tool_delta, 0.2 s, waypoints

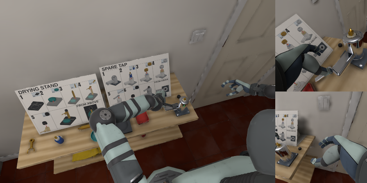R 486 740 503, -77 64 -8, -11 -1 99, 50, tips 13 8 104, 20 71 105, 5 71 105, -8 34 55. L 139 800 473, 31 95 7, -7 10 -99, 60, tips 13 -3 105, 20 -76 105, 5 -76 105, -8 -34 56. Base. Camera 909, -2 83 56, 100 3 0

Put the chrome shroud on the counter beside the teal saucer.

R500500500500500500499t500500500i500500500m500500500r500500500 L517503501506511487518t500510500i500492500m500490500r500500500 B500500500
